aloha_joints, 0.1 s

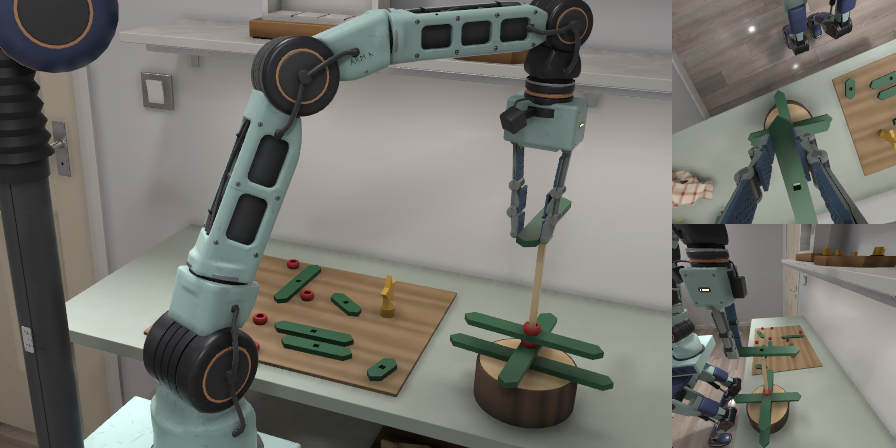R joints 21 19 -31 71 10 93 -43, 382 -332 336, 0 0 -100, 13 99 0, 29. Torso joints 317. Base. Camera -661 -467 746, 85 36 -38, 39 -92 2
[0.374, 0.324, -0.540, 1.235, 0.168, 1.626, -0.755, 0.21, 0.317, 0.000, 0.000, 0.000]

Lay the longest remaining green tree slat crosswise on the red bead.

[0.371, 0.322, -0.539, 1.253, 0.167, 1.611, -0.755, 0.14, 0.317, 0.000, 0.000, 0.000]
